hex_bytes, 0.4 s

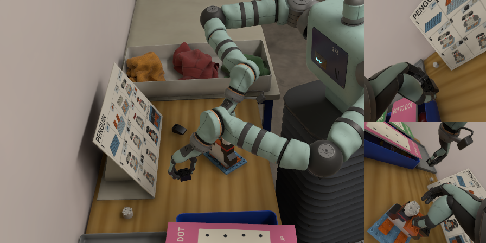R 73 931 1032, 0 100 0, -80 0 -60, 43, tips 12 10 105, 20 66 105, 6 67 105. L -59 919 850, 0 100 0, 96 0 26, 26, tips 13 -19 104, 20 -58 105, 5 -58 105. Base. Camera 1083, -4 65 76, 100 7 0

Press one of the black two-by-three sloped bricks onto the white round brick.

3AC8417AD7FF80267B50F7FF801801800811800800800800B06B1D789804800631DB9800800800800800800800800800800800800
